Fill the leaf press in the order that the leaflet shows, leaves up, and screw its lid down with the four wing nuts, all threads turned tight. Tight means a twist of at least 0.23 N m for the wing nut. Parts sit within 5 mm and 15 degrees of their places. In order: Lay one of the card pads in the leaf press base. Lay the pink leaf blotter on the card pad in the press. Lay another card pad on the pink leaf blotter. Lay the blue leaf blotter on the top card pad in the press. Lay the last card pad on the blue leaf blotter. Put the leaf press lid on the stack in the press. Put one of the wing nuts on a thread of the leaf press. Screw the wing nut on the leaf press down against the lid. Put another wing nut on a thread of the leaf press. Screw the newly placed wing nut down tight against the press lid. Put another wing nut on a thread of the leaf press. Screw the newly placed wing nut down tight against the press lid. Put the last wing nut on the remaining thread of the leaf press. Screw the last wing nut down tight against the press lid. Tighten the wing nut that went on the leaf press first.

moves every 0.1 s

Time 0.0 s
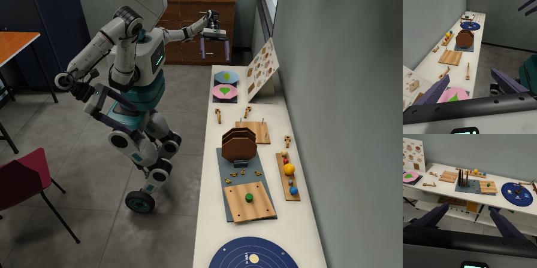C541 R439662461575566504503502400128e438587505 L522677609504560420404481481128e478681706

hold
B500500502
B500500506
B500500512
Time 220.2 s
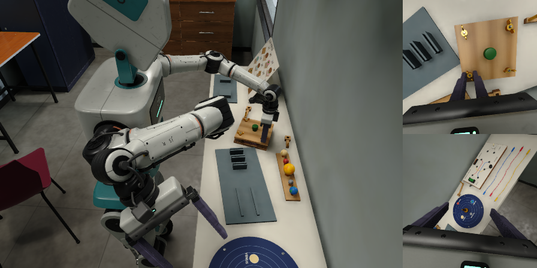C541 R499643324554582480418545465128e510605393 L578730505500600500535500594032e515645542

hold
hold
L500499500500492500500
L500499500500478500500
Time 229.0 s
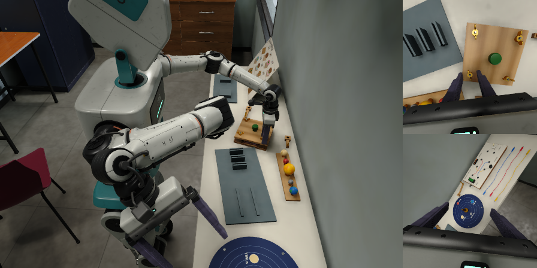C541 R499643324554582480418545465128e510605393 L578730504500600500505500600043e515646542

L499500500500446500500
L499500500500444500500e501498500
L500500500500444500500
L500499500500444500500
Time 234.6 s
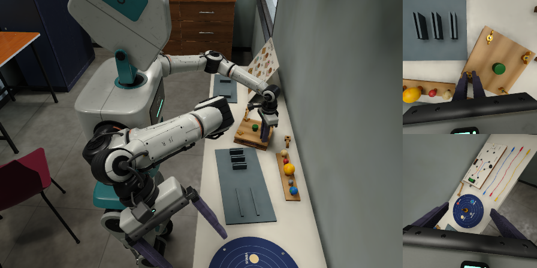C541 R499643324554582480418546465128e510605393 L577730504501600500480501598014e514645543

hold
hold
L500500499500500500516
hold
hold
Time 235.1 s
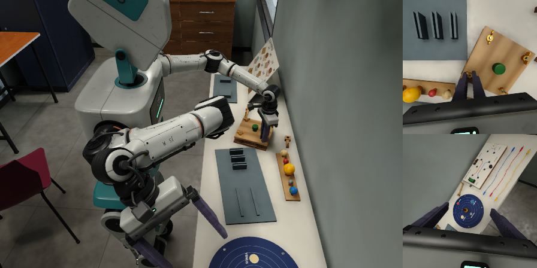C541 R500643324554582480418545465128e510604393 L577730504501600500480501598015e515645543

hold
hold
hold
L500495501
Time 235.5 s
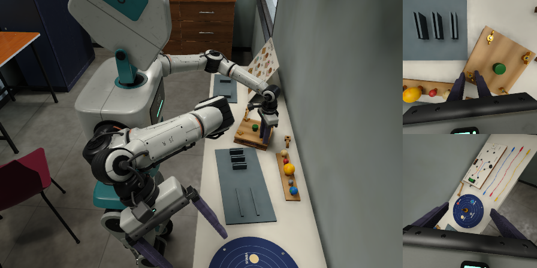C541 R500643324554582480418545465128e510604393 L577730504501600500480501598030e515645543

L500486501500499500500
L501482503500489500500
L503486506500473500500
L504492510499460500500
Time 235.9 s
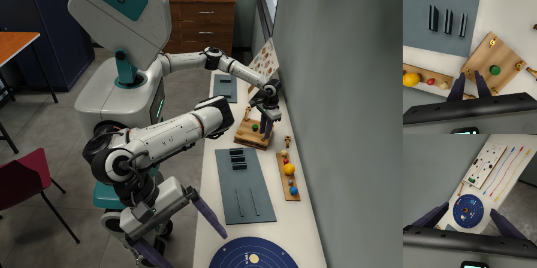C541 R499643324554582480418545465128e510604393 L578723506501600500454501589030e514642545

L505496513499452500500
L506498514500448501500
L506499513500447501500
L505499512499447500500
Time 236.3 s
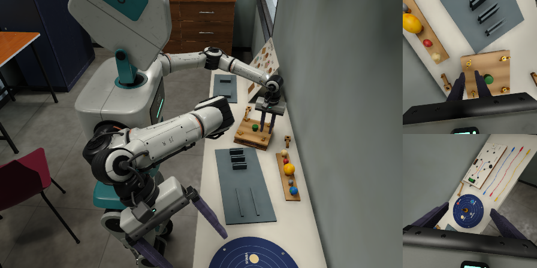C541 R500643324554582480418545465128e510604393 L581722512501600500405501530030e514642545

L505499513500447500500
L506499513500448500500
L506500512500448500500
L505501513500447500500
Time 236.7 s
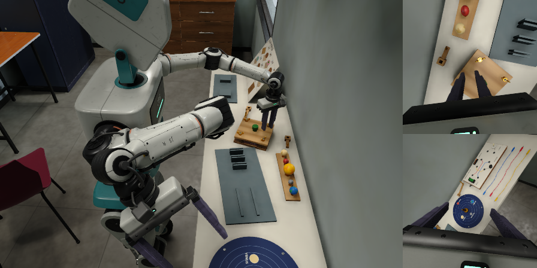C541 R500643324554582480418545465128e510604393 L583722518500600500412500452030e514643545

L505501513500447500500
L505501513500448500500
L506501513500448500500e500497499
L506501513500447500500
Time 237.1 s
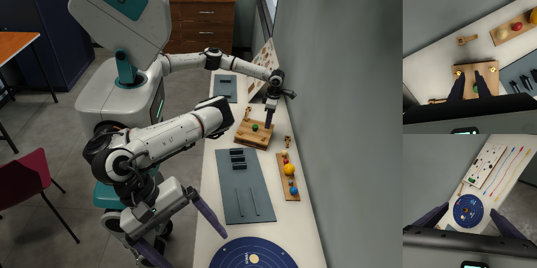C541 R499643324554582480418545465128e510605393 L585723523500600500464500407030e514643545

L506501513500447500500
L505502512500448500500
L505503512500448500500
L505503511500453500500
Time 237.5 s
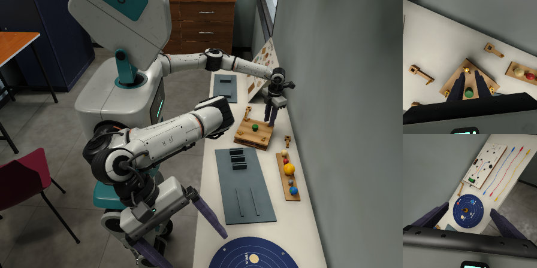C541 R499643324554582480418545465128e510605393 L588724529500600499550499414030e515643543

L504502509501463500500
L503501506501476500500
L501500503500490500500
L500500501500498500500
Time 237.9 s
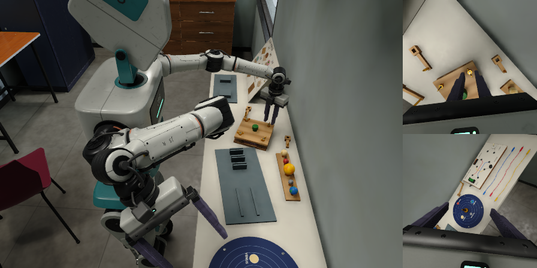C541 R500643324554582480418545465128e510605393 L589724531500600500574500432030e515644542

hold
hold
L501506500
L501512501
L501514500
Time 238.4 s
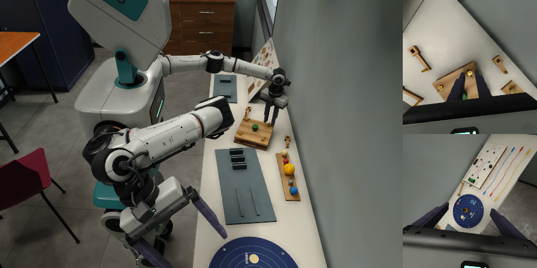C541 R499643324554582480418545465128e510605393 L589726531500600500573500432030e516645541

L500513500
hold
L500502500
hold
hold
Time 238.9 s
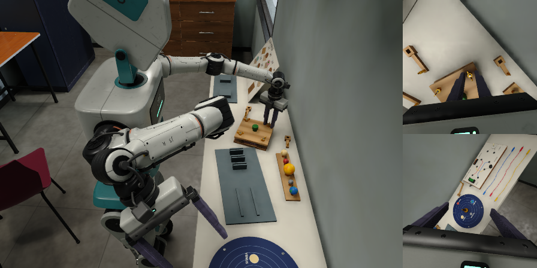C541 R500643324554582480418545465128e510605393 L589730531500600500573500432030e516647540

L500500500500500500470
hold
hold
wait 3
L500503500
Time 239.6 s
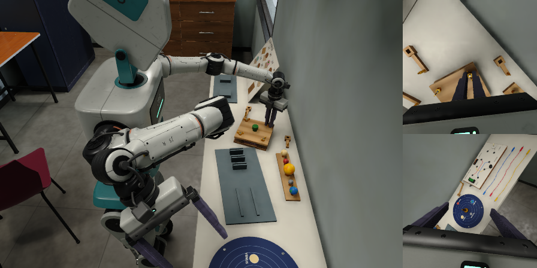C541 R499643324554582480418545465128e510605393 L589730531500600500573500432014e516647540

L499509500
L499511500500511500500
L499512500500532500500
L499511500500536501500
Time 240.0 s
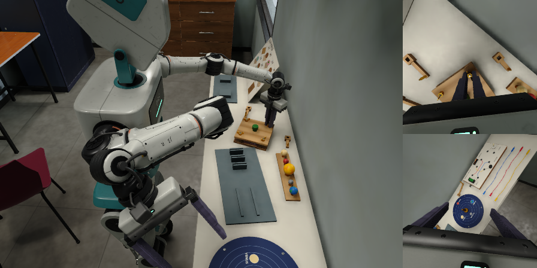C541 R499643324554582480418546465128e510604393 L589730531501600500557500418014e516647540

L498511500500523501500
L498511500500511500500
hold
hold
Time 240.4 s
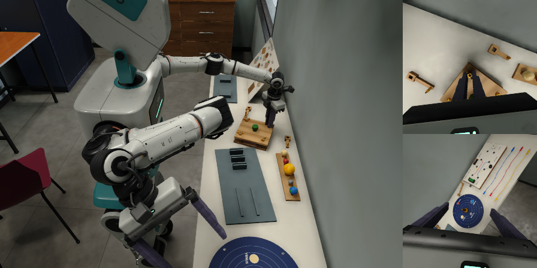C541 R499643324554582480418546465128e510605393 L589730531501600500539500408014e516647541

L498511499500516501500
L498511499500530501500
L498511499500536501500
L498511499500535501500
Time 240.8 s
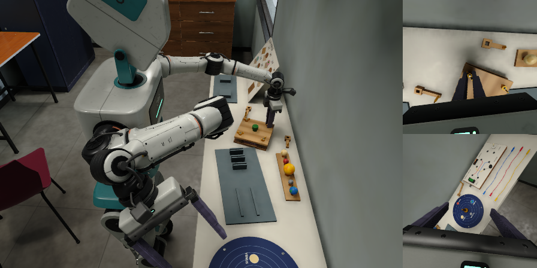C541 R499643324554582480418546465128e510605393 L589730531501600500505500400014e516647541

L498511499500525501500
L498511499500514501500
hold
hold
